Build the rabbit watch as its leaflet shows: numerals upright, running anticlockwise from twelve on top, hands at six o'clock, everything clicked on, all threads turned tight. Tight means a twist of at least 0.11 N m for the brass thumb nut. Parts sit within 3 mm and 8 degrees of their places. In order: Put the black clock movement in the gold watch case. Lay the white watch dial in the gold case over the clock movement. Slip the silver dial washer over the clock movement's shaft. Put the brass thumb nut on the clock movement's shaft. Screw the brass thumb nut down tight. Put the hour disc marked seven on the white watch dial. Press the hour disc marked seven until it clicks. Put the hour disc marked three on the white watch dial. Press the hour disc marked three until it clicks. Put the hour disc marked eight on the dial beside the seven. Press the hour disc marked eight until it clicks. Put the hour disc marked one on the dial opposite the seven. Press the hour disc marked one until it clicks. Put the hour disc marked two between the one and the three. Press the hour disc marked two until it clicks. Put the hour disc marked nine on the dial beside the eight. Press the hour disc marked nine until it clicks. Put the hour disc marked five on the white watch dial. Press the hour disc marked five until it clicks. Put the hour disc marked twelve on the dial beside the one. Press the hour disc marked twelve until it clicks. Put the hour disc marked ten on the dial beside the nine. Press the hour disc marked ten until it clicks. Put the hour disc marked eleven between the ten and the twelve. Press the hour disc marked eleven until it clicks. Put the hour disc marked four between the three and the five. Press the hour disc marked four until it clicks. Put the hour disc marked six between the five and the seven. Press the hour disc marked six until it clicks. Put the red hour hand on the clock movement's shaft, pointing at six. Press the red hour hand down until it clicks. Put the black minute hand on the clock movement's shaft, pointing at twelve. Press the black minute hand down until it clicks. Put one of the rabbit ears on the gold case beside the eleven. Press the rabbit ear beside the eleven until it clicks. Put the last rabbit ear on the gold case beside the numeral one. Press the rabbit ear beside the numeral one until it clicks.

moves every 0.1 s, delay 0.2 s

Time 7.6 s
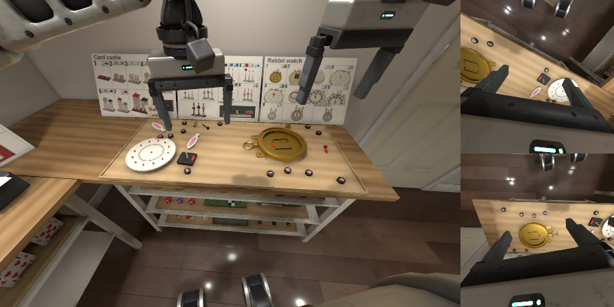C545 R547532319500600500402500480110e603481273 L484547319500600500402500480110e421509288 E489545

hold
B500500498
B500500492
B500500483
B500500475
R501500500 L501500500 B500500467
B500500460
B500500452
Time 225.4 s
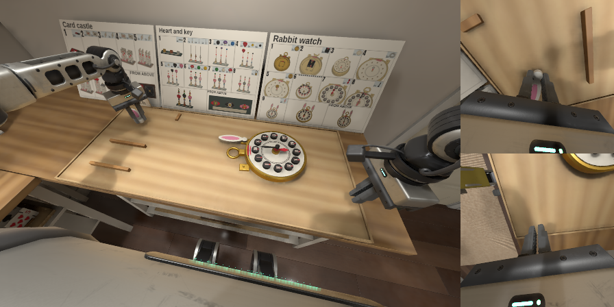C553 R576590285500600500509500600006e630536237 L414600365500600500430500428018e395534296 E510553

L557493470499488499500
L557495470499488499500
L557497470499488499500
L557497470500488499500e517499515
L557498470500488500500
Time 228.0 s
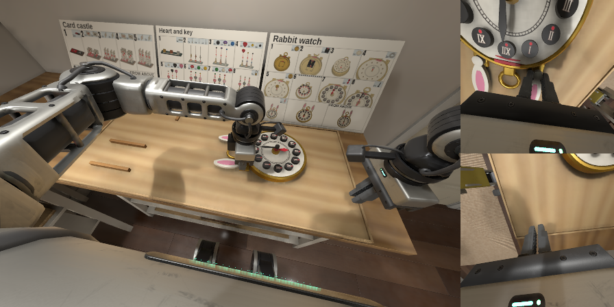C553 R576590285500600500508500600006e630536237 L510603316500600500493500400018e438541316 E510553

L500505500
hold
hold
L500502500499500500510
L500501500500500500508
L500500500500500500500
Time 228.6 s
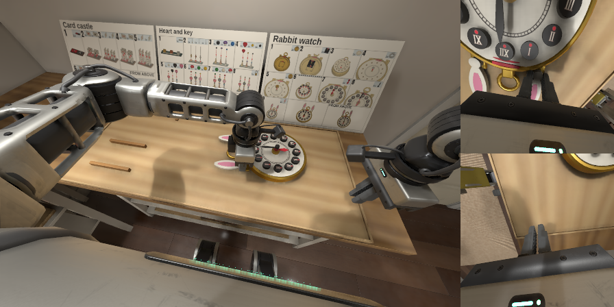C553 R576590285500600500509500600006e630536237 L510605316500600500492500400018e439542316 E510553

L500497500
L500492500
L500488500
L500491500
hold
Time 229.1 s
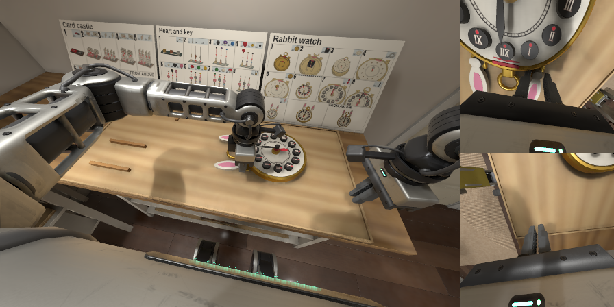C553 R576590285500600500508500600006e630536237 L510604316500600500492500400026e439542316 E510553

hold
hold
L500500501500500500474
L499500501
L499501501
L500502500
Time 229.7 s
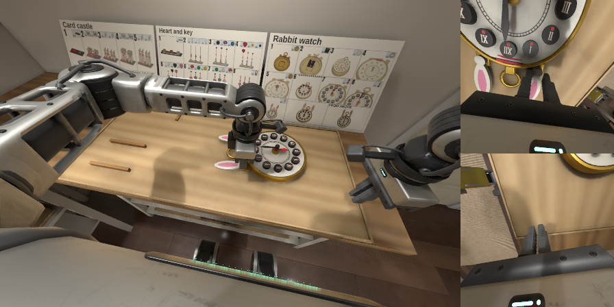C553 R576590285500600500508500600006e630536237 L510601316500600500493500400000e438541316 E510553

L500505500
L500506500
L500504500
hold
hold
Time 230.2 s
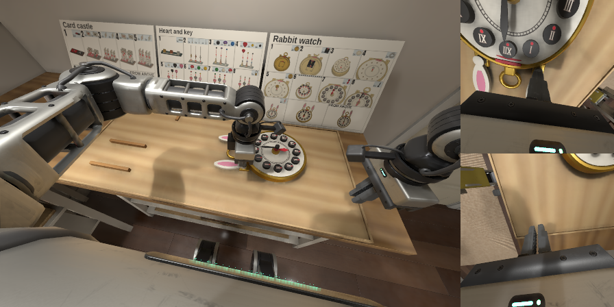C553 R576590285500600500508500600006e630536237 L510603317500600500493500400000e438541316 E510553

L500505500
L500507500
L500510500
L500512500
L500512500
L500511500
L500507500
L500503500
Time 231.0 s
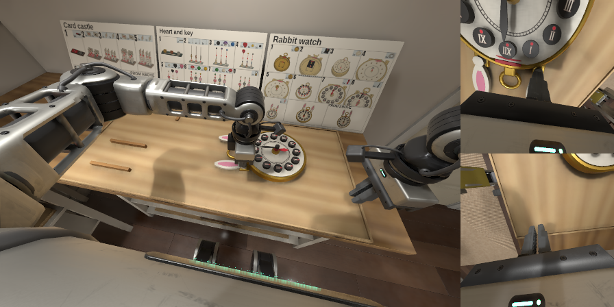C553 R576590285500600500508500600006e630536237 L510603317500600500492500400000e439542317 E510553

L500502500
hold
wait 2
L500494500500500500526
L498485500
L491474501
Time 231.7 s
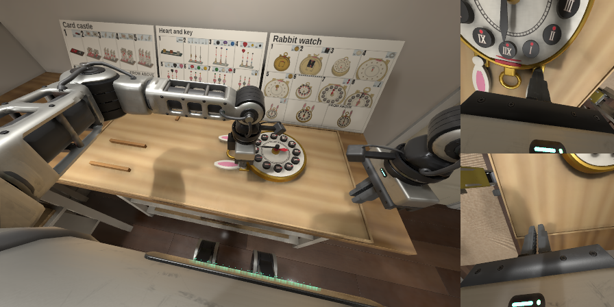C553 R576590285500600500508500600006e630536237 L510602316500600500492500400002e438541316 E510553

L485469500
L489478500
hold
hold
hold
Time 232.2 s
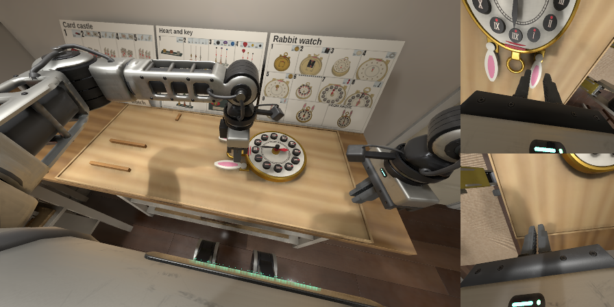C553 R576590285500600500508500600006e630536237 L506591317500600500493500400026e434536316 E510553

R500500500500500500540 L476490500500500500540
R500500500500500500540 L452480501500500500540
R499499500500500500540 L442481501500500500537
R500500500500500500538 L442488501
L448493500
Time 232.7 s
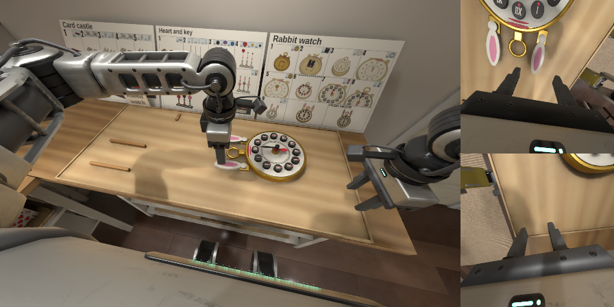C553 R576590285500600500509500600050e630536237 L489585317500600500493500400080e417532312 E510553

L456496500
L469498500
L481499500
L491500500
hold
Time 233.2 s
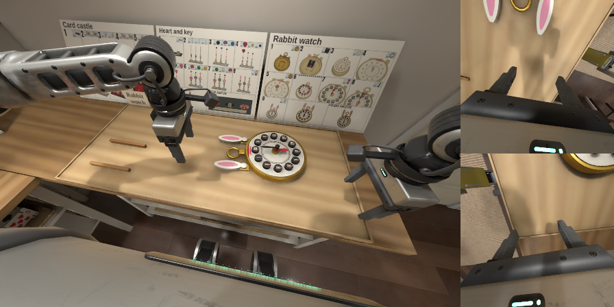C553 R576590285500600500509500600080e630536237 L469583317500600500492500400080e398531300 E510553

hold
hold
hold
hold
hold
